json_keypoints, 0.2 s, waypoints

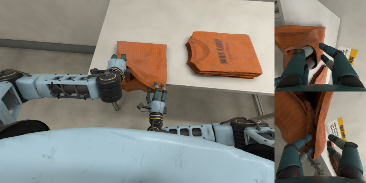R 387 -58 831, 100 3 -8, 9 -37 92, 40, tips 18 -28 131, 19 28 131, -19 27 131, -19 -28 131. L 441 113 946, 83 6 -56, 56 3 83, 0, tips 19 2 131, 19 -10 133, -19 -8 134, -19 8 133. Base. Head 6 66. Camera 112 6 1392, 40 4 -91, 10 -99 0
{"right": {"points": [267.3, -61.9, 840.5, 384.2, -46.7, 803.0, 389.5, -69.0, 858.5], "thumb": [18.3, -28.2, 131.5], "index": [18.6, 28.0, 131.2], "middle": [-18.6, 27.3, 131.4], "ring": [-18.6, -27.8, 131.3]}, "left": {"points": [342.2, 105.5, 1013.4, 446.9, 112.9, 954.4, 435.7, 112.2, 937.9], "thumb": [18.9, 2.2, 131.4], "index": [18.6, -9.7, 133.2], "middle": [-18.6, -7.9, 133.7], "ring": [-18.6, 7.6, 132.9]}, "base": [0.0, 0.0, 0.000], "head": [0.101, 1.151]}

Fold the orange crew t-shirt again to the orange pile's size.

{"right": {"points": [275.1, -61.9, 841.2, 391.9, -46.9, 803.0, 397.4, -68.7, 859.1], "thumb": [18.3, -28.4, 131.5], "index": [18.6, 28.0, 131.4], "middle": [-18.6, 27.7, 131.5], "ring": [-18.6, -27.8, 131.5]}, "left": {"points": [341.5, 105.2, 1013.0, 446.5, 113.0, 954.7, 435.5, 112.1, 938.1], "thumb": [18.6, -19.9, 117.8], "index": [18.6, 26.6, 109.6], "middle": [-18.6, 29.4, 108.5], "ring": [-18.6, -27.5, 108.5]}, "base": [-0.1, 0.1, 0.000], "head": [0.101, 1.150]}
